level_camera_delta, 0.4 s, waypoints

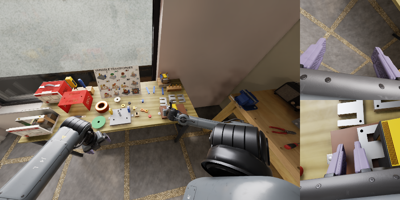R 141 773 489, -10 73 67, 99 1 14, 20. L -296 641 155, 0 100 1, 78 -1 63, 94. Base. Head -58 52. Camera 1672, 0 79 62, 100 0 0

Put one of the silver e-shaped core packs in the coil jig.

R513500502500500500501 L501500500 B500500500
